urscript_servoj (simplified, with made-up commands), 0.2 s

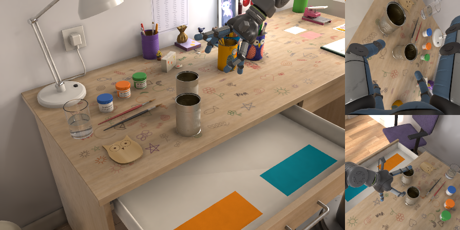R joints -33 -57 -99 107 98 -33 -67, 96 -620 178, 29 -63 -73, -85 -52 11, 102, tips 0 -59 147, 111 0 132, 0 59 147, -111 0 132. Camera 1064 -589 625, -81 -15 -56, -16 99 -3
servoj([-0.5725, -0.9911, -1.7287, 1.8688, 1.7030, -0.5841, -1.1635])
rq_move(82)
set_thumb([0.000, -0.059, 0.147])
set_index([0.111, 0.000, 0.132])
set_middle([0.000, 0.059, 0.147])
set_ring([-0.111, 0.000, 0.132])

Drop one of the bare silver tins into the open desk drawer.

servoj([-0.6527, -1.0224, -1.8722, 1.8390, 1.2431, -0.4460, -0.5984])
set_index([0.114, 0.000, 0.130])
set_ring([-0.114, 0.000, 0.130])
